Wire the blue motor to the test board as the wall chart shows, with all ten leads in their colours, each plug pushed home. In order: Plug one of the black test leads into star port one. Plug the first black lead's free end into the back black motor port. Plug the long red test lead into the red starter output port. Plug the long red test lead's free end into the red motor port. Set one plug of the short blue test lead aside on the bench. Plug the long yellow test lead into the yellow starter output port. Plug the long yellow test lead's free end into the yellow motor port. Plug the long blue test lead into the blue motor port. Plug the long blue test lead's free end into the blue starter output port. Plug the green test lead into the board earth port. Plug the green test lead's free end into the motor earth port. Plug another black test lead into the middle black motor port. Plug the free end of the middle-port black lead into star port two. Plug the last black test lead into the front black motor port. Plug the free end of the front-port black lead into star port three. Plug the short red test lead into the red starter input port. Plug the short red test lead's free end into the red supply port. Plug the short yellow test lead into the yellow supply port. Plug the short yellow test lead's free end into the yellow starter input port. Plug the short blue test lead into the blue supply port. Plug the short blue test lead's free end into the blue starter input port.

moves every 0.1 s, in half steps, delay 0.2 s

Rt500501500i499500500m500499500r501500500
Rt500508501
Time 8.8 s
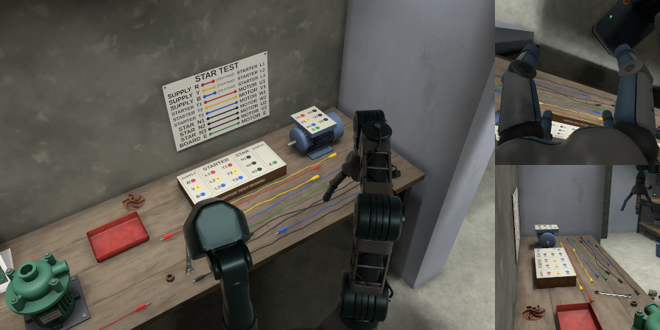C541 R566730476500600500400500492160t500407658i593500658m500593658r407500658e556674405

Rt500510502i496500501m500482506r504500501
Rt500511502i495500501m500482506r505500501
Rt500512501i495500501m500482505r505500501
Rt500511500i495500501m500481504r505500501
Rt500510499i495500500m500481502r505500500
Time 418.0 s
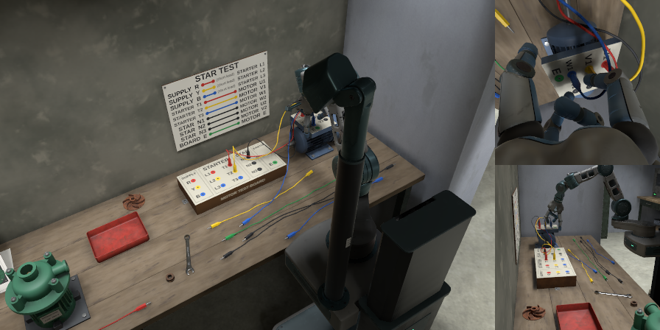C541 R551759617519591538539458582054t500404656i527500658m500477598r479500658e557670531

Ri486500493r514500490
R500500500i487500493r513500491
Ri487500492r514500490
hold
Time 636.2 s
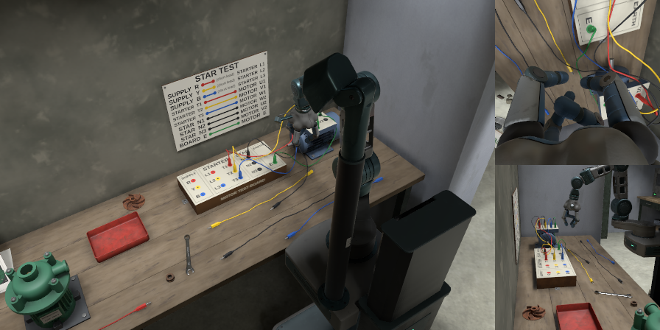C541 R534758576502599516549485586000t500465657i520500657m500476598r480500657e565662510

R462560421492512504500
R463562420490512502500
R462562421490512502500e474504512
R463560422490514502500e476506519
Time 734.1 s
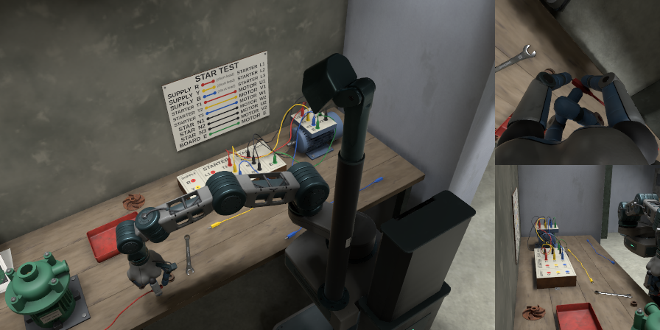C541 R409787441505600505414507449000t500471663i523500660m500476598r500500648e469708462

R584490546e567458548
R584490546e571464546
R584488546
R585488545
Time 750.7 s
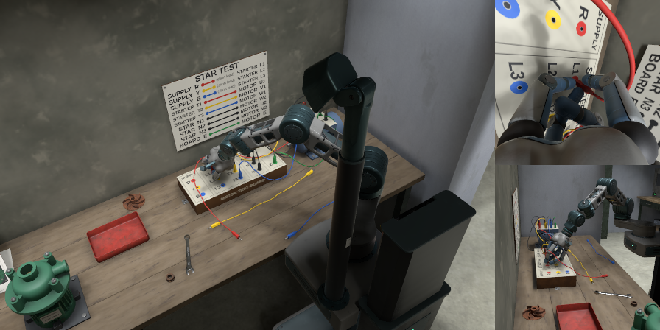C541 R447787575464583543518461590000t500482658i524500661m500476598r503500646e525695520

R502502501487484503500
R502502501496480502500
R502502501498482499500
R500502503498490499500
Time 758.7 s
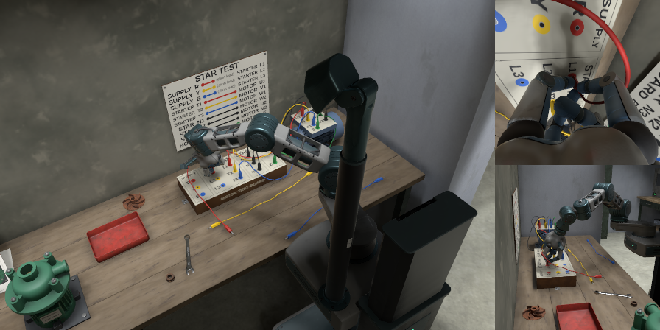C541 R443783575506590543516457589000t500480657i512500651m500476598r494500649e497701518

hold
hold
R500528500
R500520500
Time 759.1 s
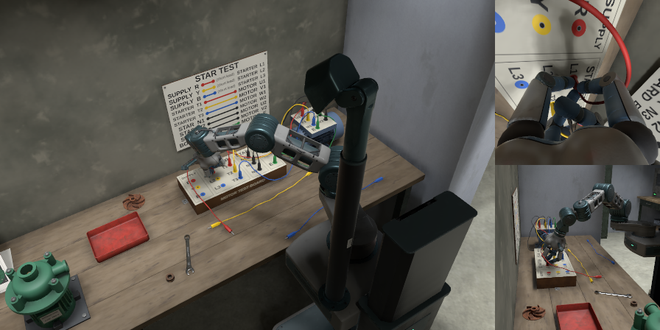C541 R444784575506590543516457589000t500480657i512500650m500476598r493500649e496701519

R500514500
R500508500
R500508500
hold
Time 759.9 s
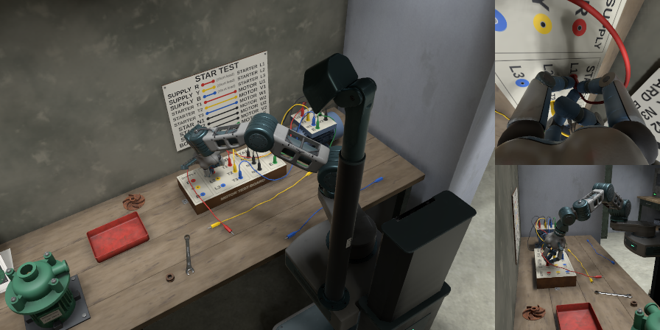C541 R444784575507590542515457589000t500480657i512500651m500476598r494500650e496701519

Rt500489500i507500499r493500500
Ri507500499r492500500
Ri505500502r490500504
Ri499500503r496500504
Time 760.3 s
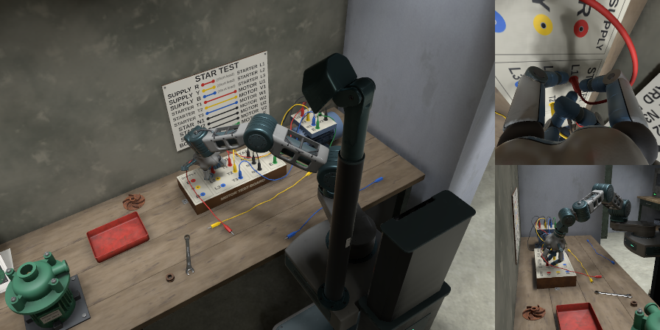C541 R444785575507591542515458589000t500466657i518500650m500476598r487500650e496701519

Ri494500501r501500502
Ri494500501r503500502
Ri498500502r501500502
Ri500500503r499500503
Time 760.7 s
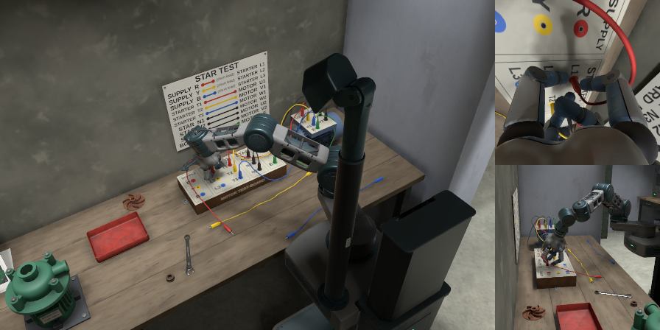C541 R444785575507591542515458589000t500465657i517500652m500476598r482500653e496701519

Ri502500503r497500503
Ri503500503r498500502
R500498500i503500503
R500486497497494497500
R499472494493488496500
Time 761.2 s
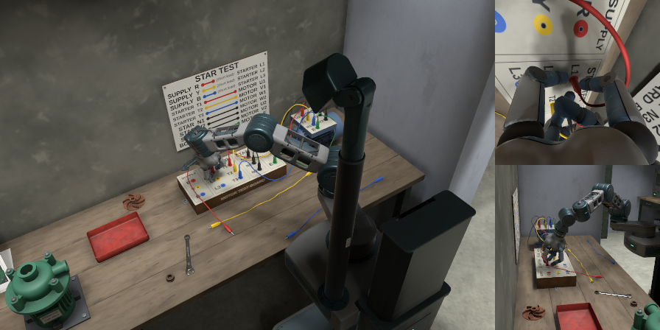C541 R444785575507591542515458589000t500465657i518500655m500476598r480500657e496701519

R499452494490482494500
R499436492486478491500
R497420487485474493500
R500414482485472493500
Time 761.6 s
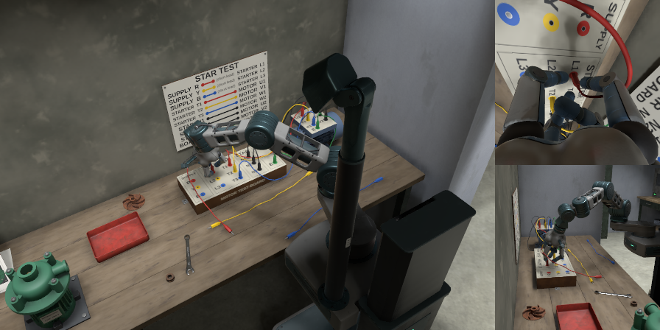C541 R444779574506592538507461592000t500465657i519500657m500476598r480500657e497698519

R512432463485472493500
R519462440484472492500
R530492423484472494500e553478487
R536514413484472494500
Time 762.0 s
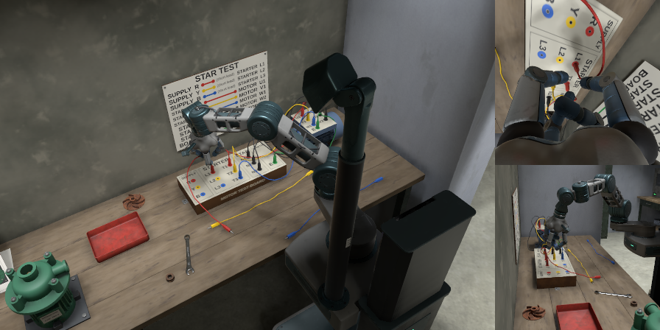C541 R444763569504596529486472595000t500465657i519500657m500476598r480500657e501688518

R541526407485474496500
R538530404485474496500
R537532406484474497500
R537534409483474499500
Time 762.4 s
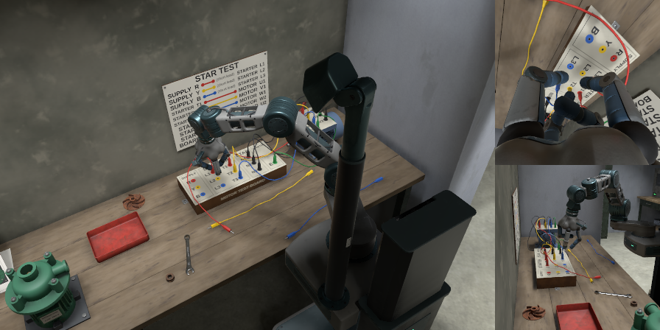C541 R451764551503598520465482592000t500465657i519500657m500476598r480500657e513684514

R535548415484474500500
R531562422484472500500
R528574432484472500500
R525578442484474500500
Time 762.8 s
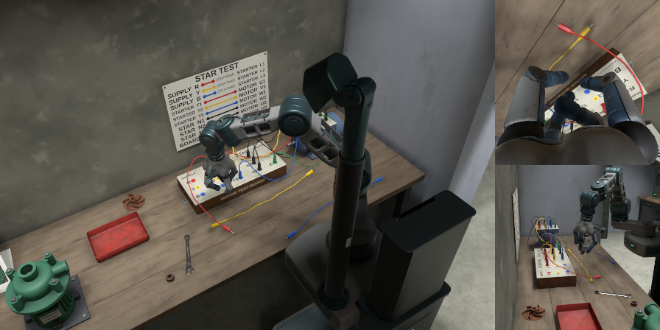C541 R459772532502599511448491585000t500465657i519500657m500476598r480500657e522680510

R517566457487480500500e497522500
R510546472492486501500
R506524487
hold
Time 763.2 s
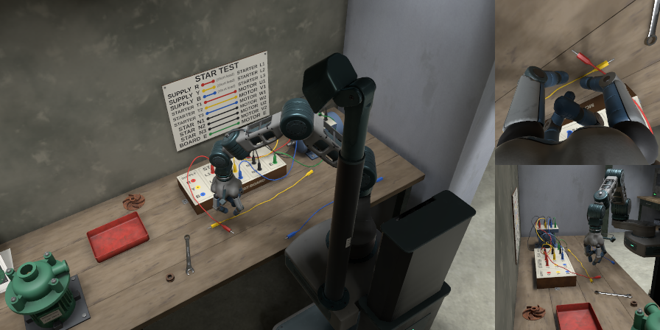C541 R463787519501600502433499574000t500465657i519500657m500476598r480500657e523683509

R500502500499500502500
hold
hold
hold
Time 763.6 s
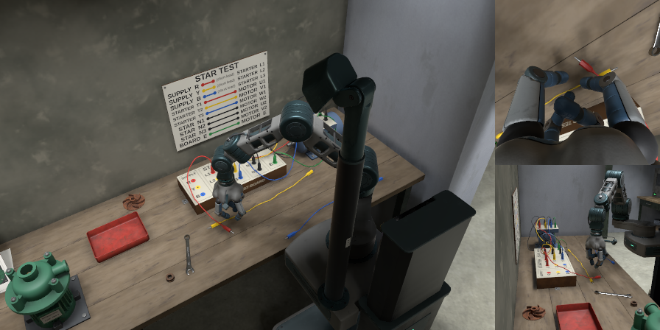C541 R464790517500600500431500572000t500465657i519500657m500476598r480500657e523684509

hold
R491510492497494497500
R479524482495488493500
R470540477494484492500
R468548476492482494500
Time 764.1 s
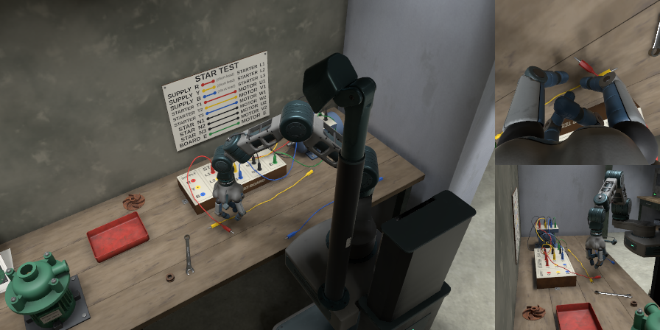C541 R464791517501600499429501571000t500465657i519500657m500476598r480500657e522685509

R479544485
R492532494498496499500
R500520500
R499514502
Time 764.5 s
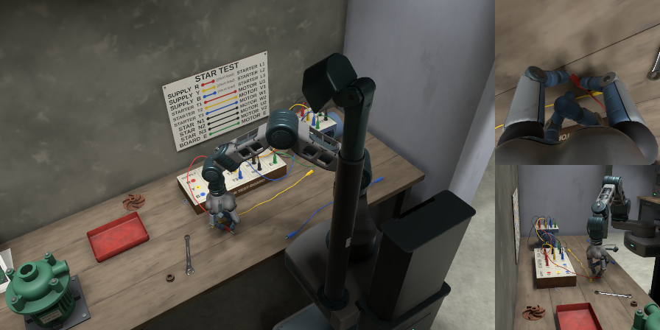C541 R458800512506600495422508563000t500465657i519500657m500476598r480500657e512692509

R500512500
R500510500
R500508500
hold
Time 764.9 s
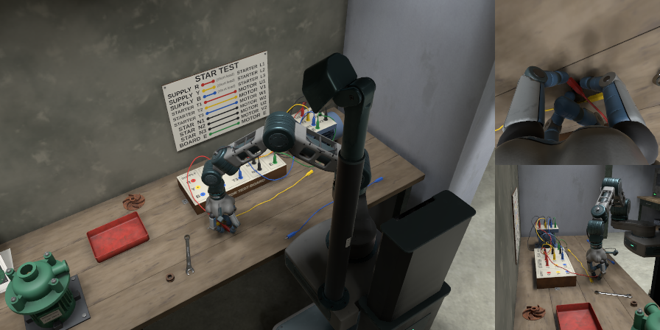C541 R458804512506600495422508562000t500465657i519500657m500476598r480500657e510694509

R500506500t500499501
Rt500499502
hold
Rt500499502
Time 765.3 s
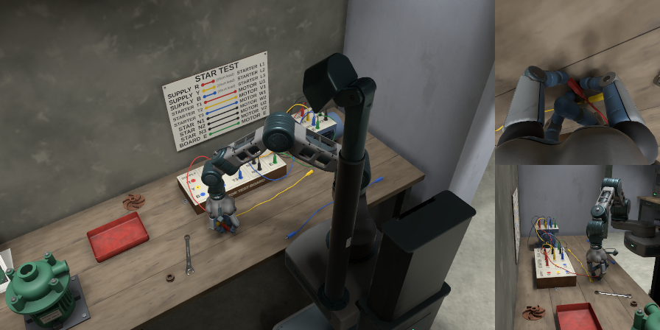C541 R458804512507600495422508562000t500465657i519500657m500476598r480500657e510694510

Rt500493501i496500500r507500500
Rt500489500r512500495
Rt500486499i497500500r513500494
Rt500493499r514500493
Rt500503500i499500501r514500493
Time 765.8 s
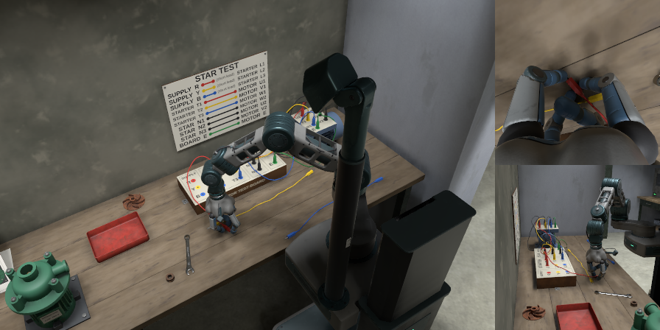C541 R458804512507600495422509562000t500460659i517500657m500476598r485500656e510694510

Rt500508500i497500501r514500492
Rt500507500i495500500r514500491
Ri494500499r515500491
Ri492500497r514500491
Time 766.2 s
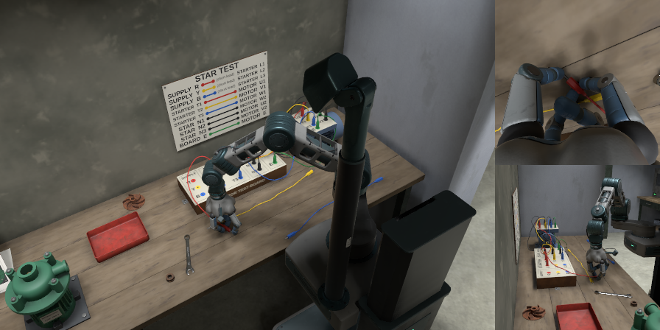C541 R458804512506600495422508562000t500457658i518500658m500476598r491500654e510694510

Rt500501500i491500495
hold
hold
Ri489500494
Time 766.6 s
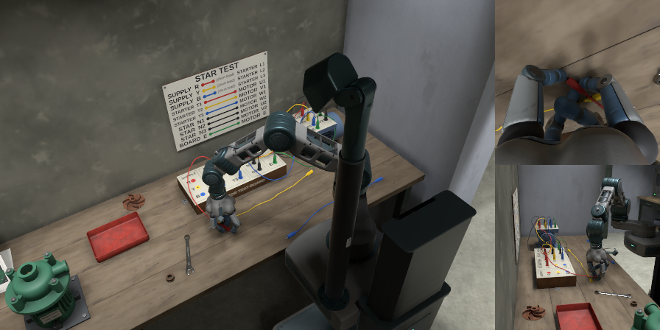C541 R458804512506600495422507562000t500461658i518500659m500476598r492500652e510694510

R500504497i487500493
R501488498i485500493
R500470500
R502458501
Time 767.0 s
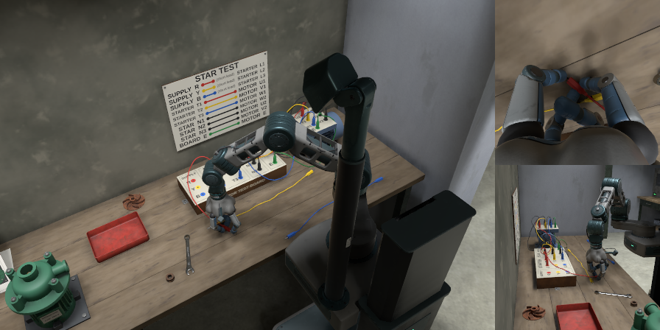C541 R458804512506600495422508563000t500461658i518500658m500476598r493500652e510694510

R502460501
R502476501
R500490500
hold
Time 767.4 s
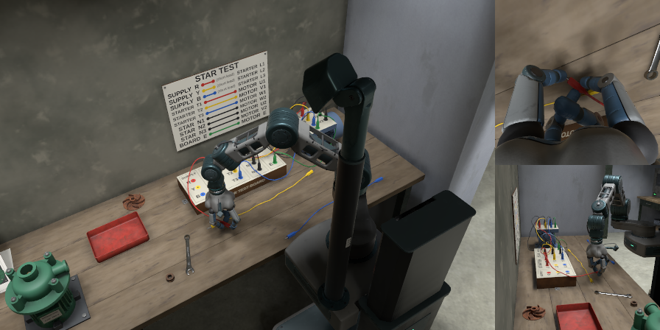C541 R458797512506600495422507562000t500461658i520500659m500476598r494500651e513690509

hold
Rt500511500i494500498r511500494
Rt500510504i491500496r514500490
Rt500510503i487500494
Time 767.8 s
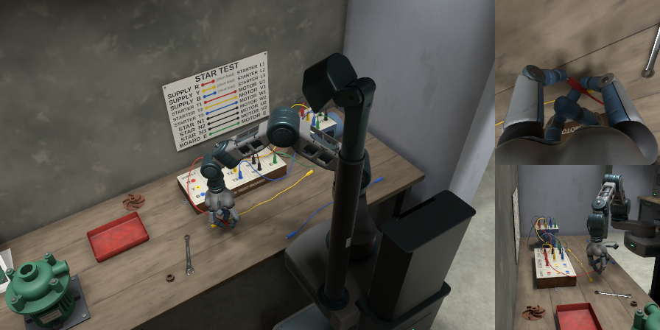C541 R458795512506600495422508562000t500461658i520500659m500476598r494500651e513689509

Rt500510502i484500492r512500491
Rt500512500r511500491
Rt500517497i484500493
Rt500524491i483500493r509500493
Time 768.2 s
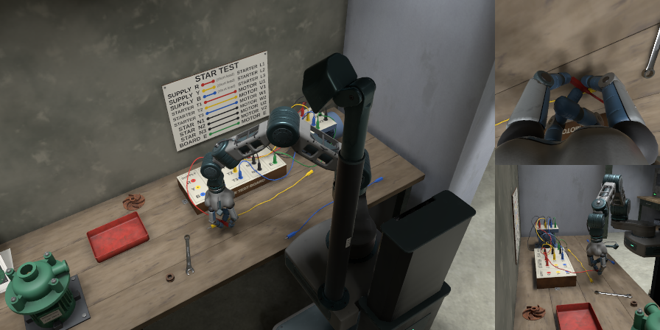C541 R458795512506600495422508562000t500471662i522500660m500476598r499500648e513689509

hold
Rt500497497
R500500500502500501500
Rt500497499r507500496
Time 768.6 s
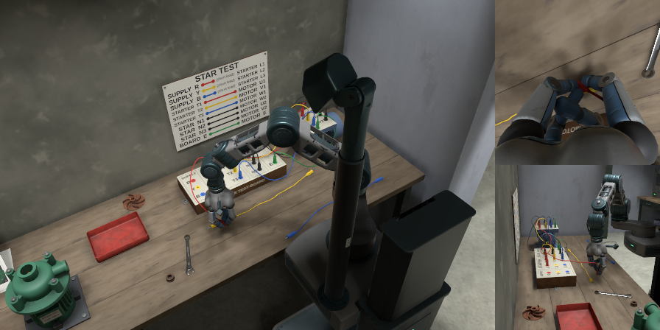C541 R458795512506600495422508562000t500488659i523500661m500476598r502500645e513689509

hold
Rt500500501
Rr507500495
hold
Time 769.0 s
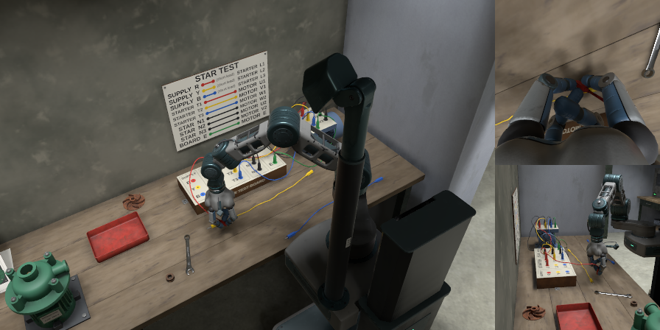C541 R458795512506600496422507562000t500484657i523500661m500476598r501500646e513689509

R500490500502502501500
R500472500503506503500
R492446506503510505500e526480493
R482420516505514509500e534476497
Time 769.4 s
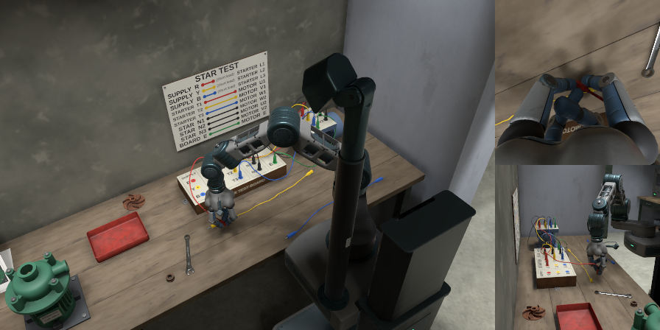C541 R458795512505600496423506563000t500484658i523500661m500476598r501500646e514689509

R471406525507516511500
R466400531507518511500
R461404540505516512500
R458410551505518512500
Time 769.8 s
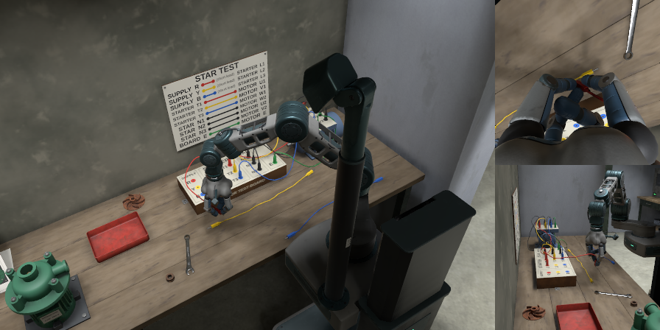C541 R454779516499600500429499570000t500484658i523500661m500476598r501500646e520683508

R454422561505518512500
R449432570505518512500
R450440578505516512500
R449444583505516512500
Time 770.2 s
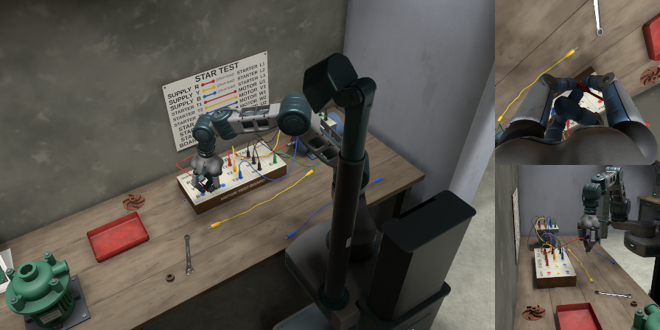C541 R445760526490599504439490579000t500484658i523500661m500476598r501500646e521679510

R448448584505516512500
R449452585504516514500
R455468588504520517500e474526531
R464492590506524521500
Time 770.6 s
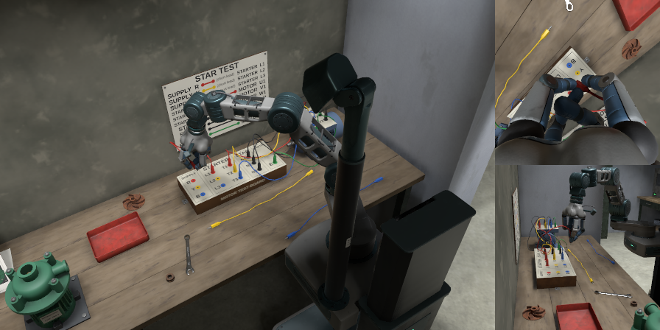C541 R434747544482598509450483585000t500484658i523500661m500476598r501500646e514681516

R484534572505524522500
R508576543503520521500
R527600520502518520500
R536608510503516518500
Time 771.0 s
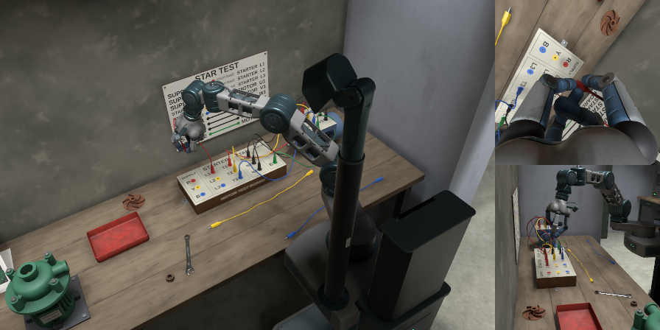C541 R426746562472595515467475591000t500484657i523500661m500476598r501500646e511686522

R531602503502516517500
R524590499500514516500e527522499
R517568498500512513500e520524498
R510544498499508510500
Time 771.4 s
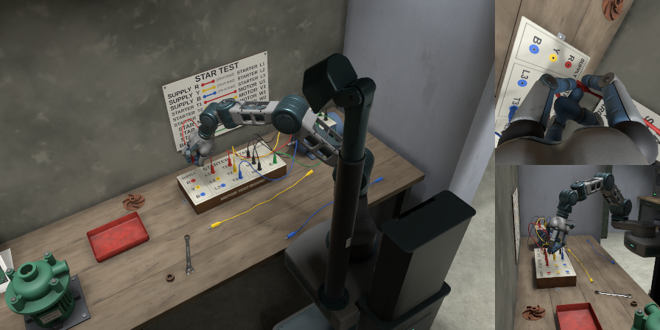C541 R432767565462590521482471594000t500484657i523500661m500476598r501500646e520689523

R503522497499504507500
hold
hold
hold
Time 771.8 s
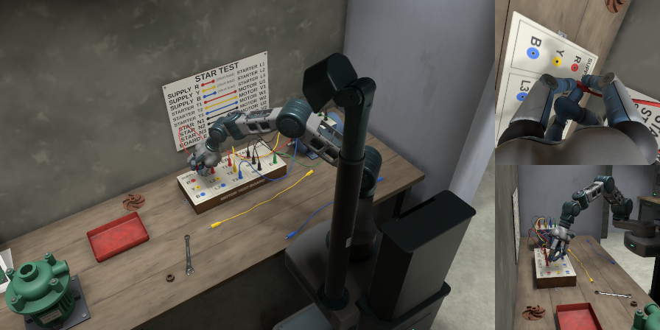C541 R434777565457587523491470595000t500484657i523500661m500476598r501500646e522692523

hold
hold
hold
hold
hold
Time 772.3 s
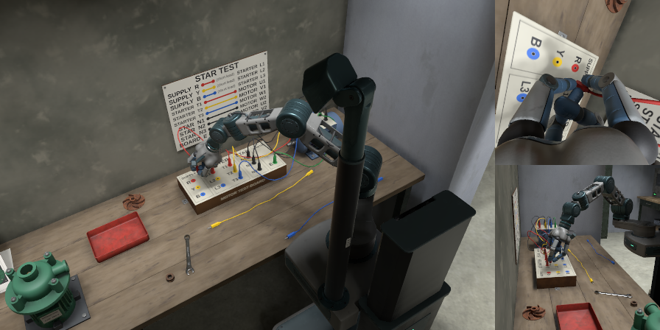C541 R434778565457587523491470595000t500484657i523500661m500476598r501500646e522692523

hold
R491504498497500500500
R481508495493500502500
R472514493489500504500
R471518494489500504500
R480520496493500502500
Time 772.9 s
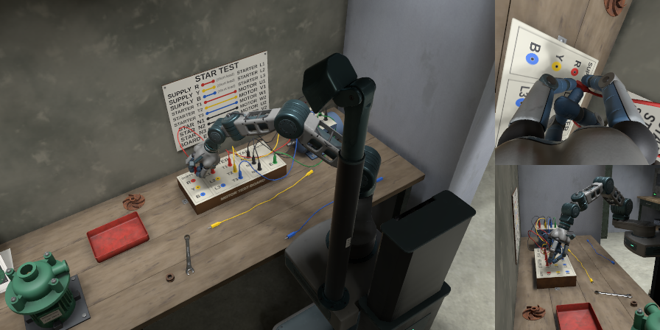C541 R431779564456588520491473596000t500484657i523500661m500476598r501500646e521693524

R490516502
R499510504
R501508506
R500508503
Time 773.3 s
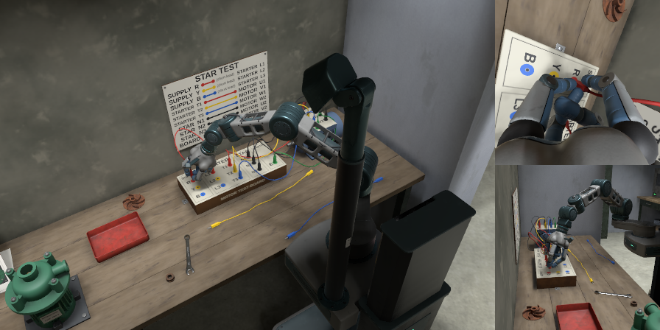C541 R427783564455588516491477597000t500484657i523500661m500476598r501500646e517697526

R499508502
R500506500
R500506500
hold
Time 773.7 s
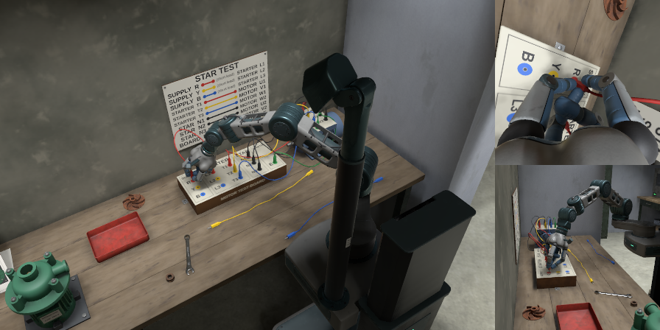C541 R427784564455588517491477597000t500484657i523500661m500476598r501500646e517698527

hold
hold
hold
R502500501500492500500
R502502504500484500500
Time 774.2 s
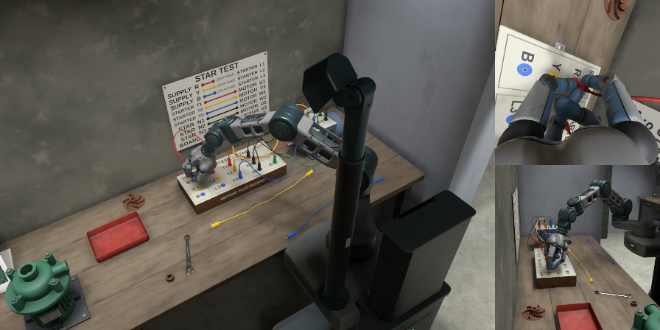C541 R427785564455588517491477597000t500484657i523500661m500476598r501500646e517698527

R501502506500478500500
R502502504500476500500
R500502503500480500500
R502502501500488500500
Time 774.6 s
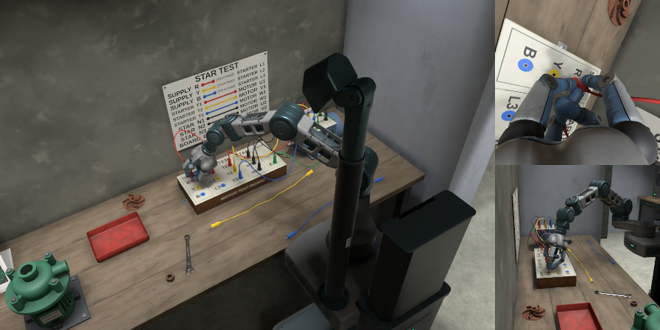C541 R427785565453588512482477596000t500484657i523500661m500476598r501500646e517699529

R501504498498504499500
R500504497498520499500
R499504494500528500500
R501504496500530500500
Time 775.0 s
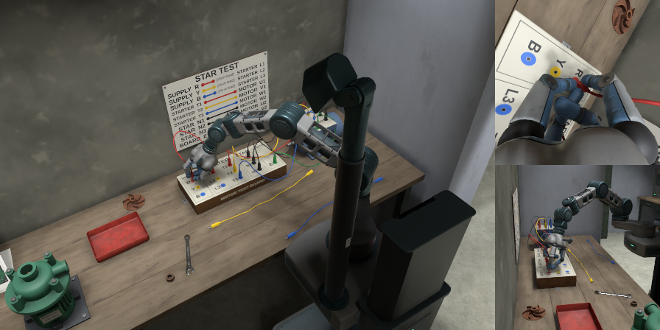C541 R427785565453588508475477594000t500484657i524500661m500476598r502500646e518699531

R501504496500530500500
R498504496500528500500
R499504494501522498500
R500504497501514498500
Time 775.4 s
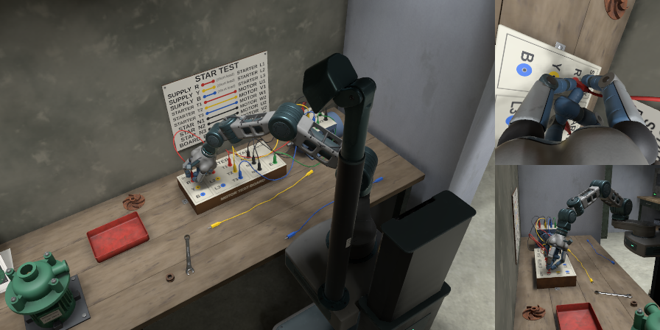C541 R427786564455587518495478597000t500484657i523500661m500476598r502500645e516698526

R500504500501498498500
R502506504498482499500
R503506505498472499500e512516523
R503506505500468500500
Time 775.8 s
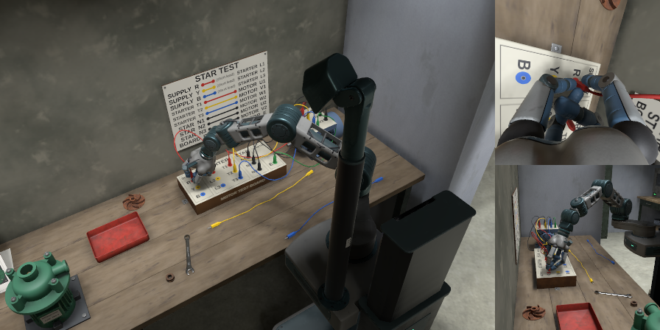C541 R427786564457587522503477597000t500484657i524500661m500476598r502500645e515697524

R502506504500470500500
R501508506498476499500
R500508500498494499500
R501506498500514500500
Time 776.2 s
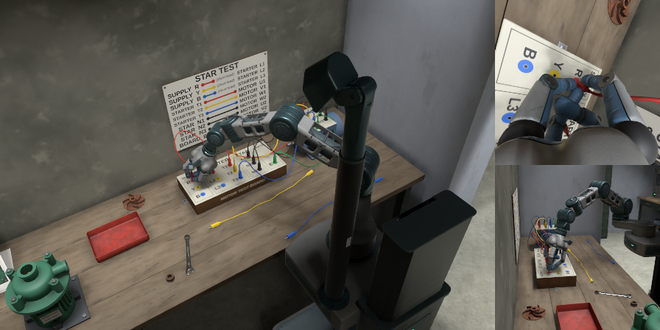C541 R427786565453587513483477596000t500484657i524500661m500476598r502500645e517699529

R501502496500520500500
R500500497500518500500
R500500500501512498500
hold
